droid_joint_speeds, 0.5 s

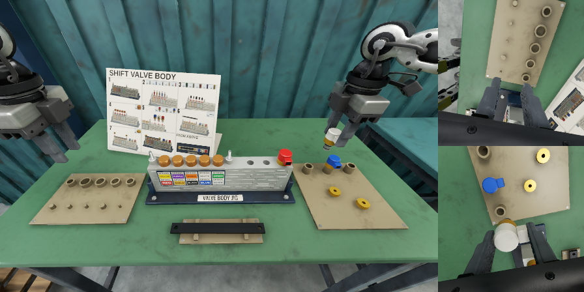R joints 118 66 -111 99 -78 93 -52, 433 -356 180, 0 0 -100, -99 12 0, 44. L joints 119 56 -110 102 -74 91 -54, 437 275 201, 1 0 -100, 99 -12 1, 30. Torso joints 437. Base. Head -8 40. Camera 124 -12 440, 76 -10 -64, -13 -99 0

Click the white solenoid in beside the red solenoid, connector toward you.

[0.04, -0.45, 0.11, 0.17, 0.22, -0.05, 0.60, 0.69, 0.00, 0.00, 0.00, 0.00, 0.00, 0.00, 0.00, 0.72, 0.000, 0.000, 0.000, 0.000, 0.00, 0.00]
